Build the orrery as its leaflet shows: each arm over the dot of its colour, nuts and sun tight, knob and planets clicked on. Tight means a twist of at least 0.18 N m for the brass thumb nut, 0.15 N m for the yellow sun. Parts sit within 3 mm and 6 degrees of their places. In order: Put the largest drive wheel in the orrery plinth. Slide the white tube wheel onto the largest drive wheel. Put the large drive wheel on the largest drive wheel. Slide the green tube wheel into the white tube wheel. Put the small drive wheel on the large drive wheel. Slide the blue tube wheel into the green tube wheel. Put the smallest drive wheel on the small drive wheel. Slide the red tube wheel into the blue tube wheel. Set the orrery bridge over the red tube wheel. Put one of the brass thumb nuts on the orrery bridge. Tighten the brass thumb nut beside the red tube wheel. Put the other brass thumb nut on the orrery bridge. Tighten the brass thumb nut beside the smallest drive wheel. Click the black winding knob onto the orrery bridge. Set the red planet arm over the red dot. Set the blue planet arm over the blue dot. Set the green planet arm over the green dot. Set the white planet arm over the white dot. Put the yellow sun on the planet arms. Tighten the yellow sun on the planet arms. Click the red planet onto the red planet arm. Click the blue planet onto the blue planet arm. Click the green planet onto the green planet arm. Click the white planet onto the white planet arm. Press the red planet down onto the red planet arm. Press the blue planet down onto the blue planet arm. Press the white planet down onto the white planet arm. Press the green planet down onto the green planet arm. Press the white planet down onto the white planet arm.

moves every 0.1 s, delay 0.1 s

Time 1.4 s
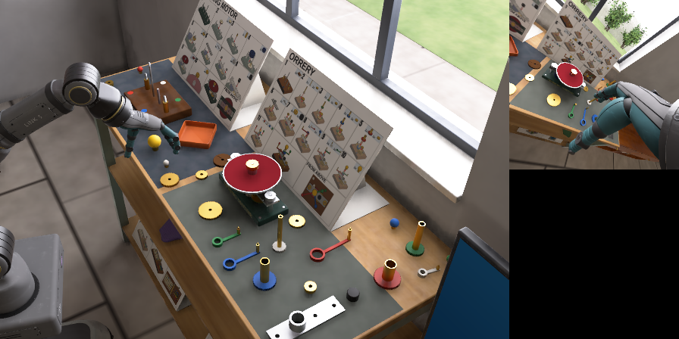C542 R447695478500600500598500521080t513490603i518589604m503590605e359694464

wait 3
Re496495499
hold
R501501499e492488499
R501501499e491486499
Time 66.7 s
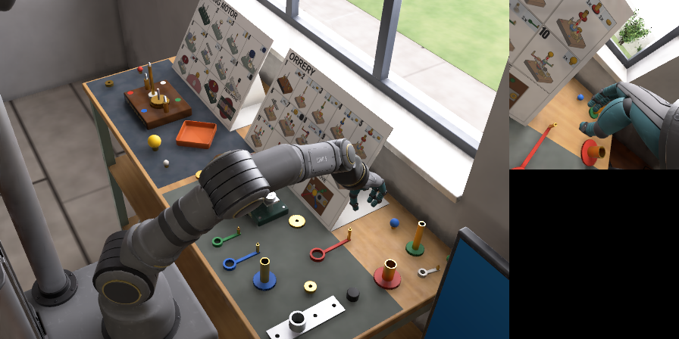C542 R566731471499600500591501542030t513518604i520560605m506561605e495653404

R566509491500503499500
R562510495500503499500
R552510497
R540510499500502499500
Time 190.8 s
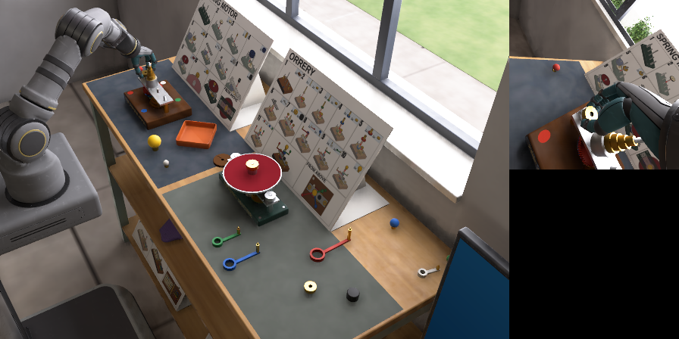C542 R417742631500600500561500579020t513523604i520556605m505557605e404659538

Rt500499500i500501500m500501500
Rt500498500i500502500m500502500
Rt500498500i500502500m500502500
Rt500494500i500506500m500506500
R501499500t500494500i500506500
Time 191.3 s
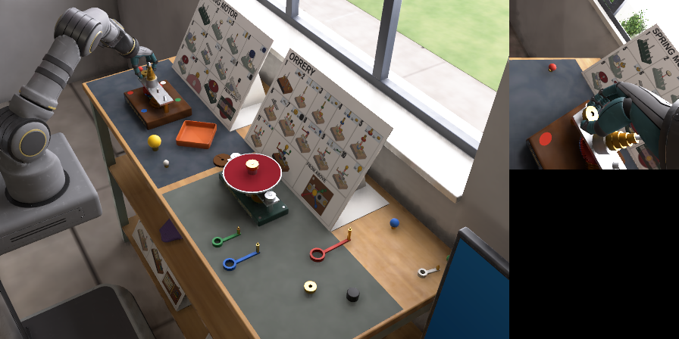C542 R417743631500600500565500576025t512521604i520558605m505559605e403659539

Rm500503500
hold
R501499500
R504498503
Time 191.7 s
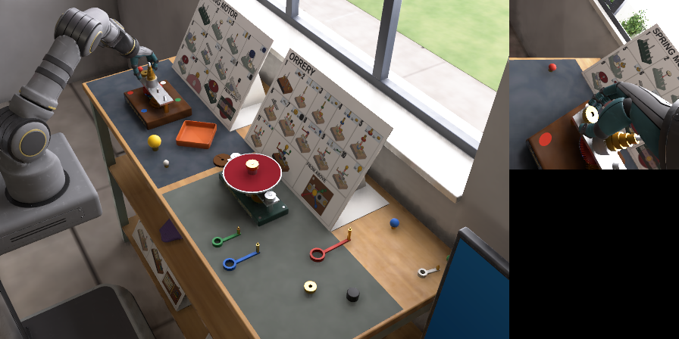C542 R417743631500600500565500576036t512516604i520564605m505564605e403659539

R507497506
R505497510t501499500
R500498513
R498499516
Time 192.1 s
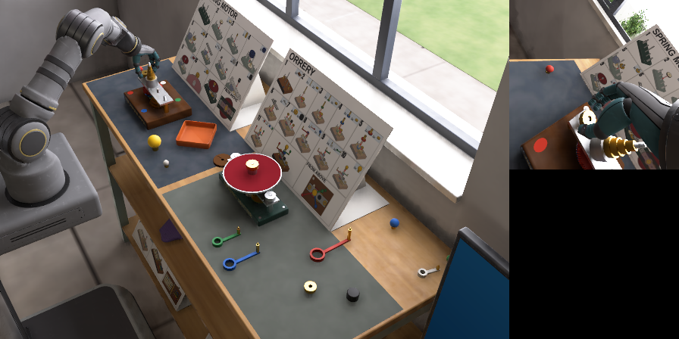C542 R418742633500600500565500576039t512513604i520564605m505564605e403660540

R501499518500500500500
R508499516t501505500
R514499513t501506500
R519500506t500507500
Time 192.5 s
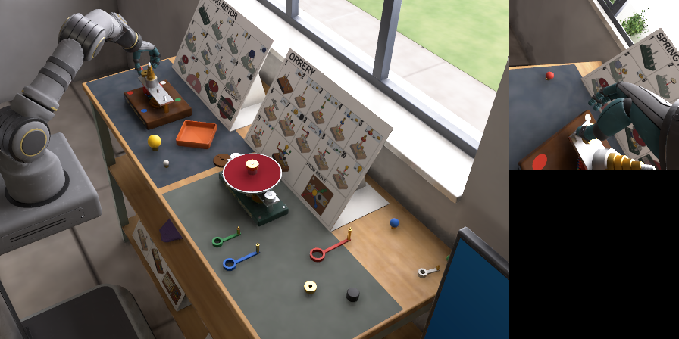C542 R418742638500600500565500576041t514510605i520564605m505564605e403664543

R521500499t498508499
R519500491
R516500484t494504499
R508500480t493500500
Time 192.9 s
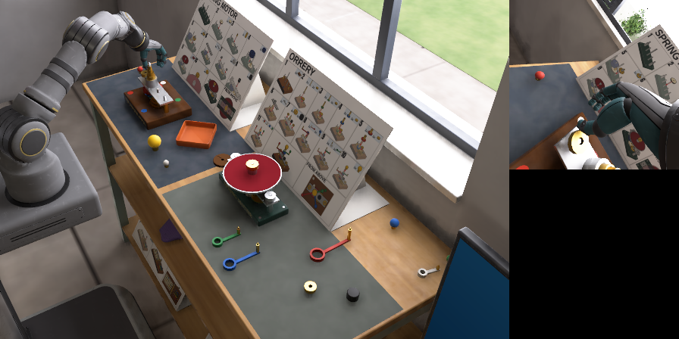C542 R424742639500600500565500576032t517520604i520564605m505564605e404667544

R500501479t494496501
R492501482t495494501
R486501487t497492501
R483500494t500491501
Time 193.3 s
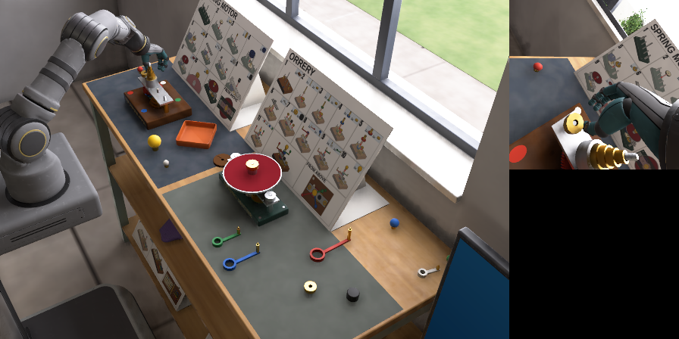C542 R424742633500600500565500576030t509521604i520564605m505564605e405662540

R482499500t502492501
R485499507t504495500
R488500512t505496500
R494500516t506500500
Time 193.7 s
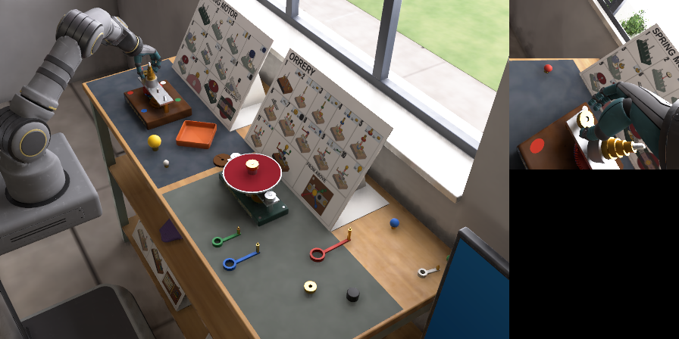C542 R418742633500600500565500576041t509511604i520564605m505564605e403660540

R500500517
R508499515t503504500
R514499512t502504500e507516506
R518499506t500506500
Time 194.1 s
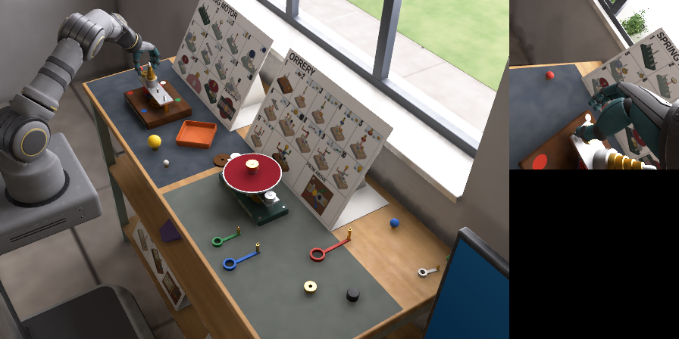C542 R418742638500600500565500576041t515510604i520564605m505564605e402664544

R520500499t499505500
R519500491t497506500
R516500484t494505500
R508500480t491501500
